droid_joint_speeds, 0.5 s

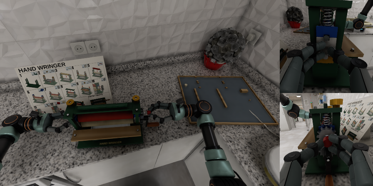R joints 10 8 88 98 -95 7, 454 -53 149, -8 100 0, 100 8 1, 7, tips 0 -13 145, 12 13 146, -12 11 146. L joints 3 43 70 132 -99 -12, 424 318 128, 9 -100 0, -100 -9 0, 3, tips 0 10 145, 12 -10 147, -12 -10 147. Torso joints 798. Base. Head 0 49. Camera 131 1 657, 66 0 -75, 0 -100 0

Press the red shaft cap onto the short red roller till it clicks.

[-0.01, -0.01, 0.02, -0.01, 0.00, 0.01, 1.00, 0.000, 0.000, 0.000, 0.000, 0.000, 0.000, 0.000, 0.000, 0.000, -0.01, -0.01, 0.02, 0.00, 0.01, 0.01, 0.98, 0.000, 0.000, 0.000, 0.000, 0.000, 0.000, 0.000, 0.000, 0.000, 0.000, 0.000, 0.000, 0.000, 0.00, 0.00]
